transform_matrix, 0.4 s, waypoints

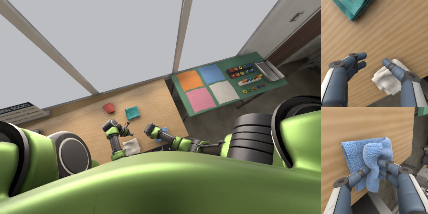R 260 -15 837, 2 -57 -82, 3 -82 57, 14, tips 0 -17 144, 12 14 146, -12 14 146. L 294 261 892, 17 4 -99, -52 -85 -12, 36, tips 0 27 145, 12 -26 146, -12 -26 146. Base. Head -5 66. Camera 91 -3 1821, 41 -4 -91, -9 -100 0
right matrix: 0.999 0.030 0.017 0.260 0.034 -0.824 -0.566 -0.015 -0.003 0.566 -0.824 0.837; gripper: 0.014; thumb: 0.000 -0.017 0.144; index: 0.012 0.014 0.146; middle: -0.012 0.014 0.146
left matrix: 0.838 -0.520 0.166 0.294 -0.533 -0.845 0.040 0.261 0.119 -0.122 -0.985 0.892; gripper: 0.036; thumb: 0.000 0.027 0.145; index: 0.012 -0.026 0.146; middle: -0.012 -0.026 0.146
base: 0.000 0.000 0.000
head: -0.087 1.150

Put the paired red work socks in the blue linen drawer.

right matrix: 1.000 0.023 0.009 0.263 0.025 -0.926 -0.377 -0.028 0.000 0.377 -0.926 0.845; gripper: 0.040; thumb: 0.000 -0.029 0.145; index: 0.012 0.029 0.146; middle: -0.012 0.029 0.146
left matrix: 0.838 -0.520 0.166 0.293 -0.533 -0.845 0.041 0.260 0.119 -0.123 -0.985 0.892; index: 0.012 -0.027 0.146; middle: -0.012 -0.027 0.147
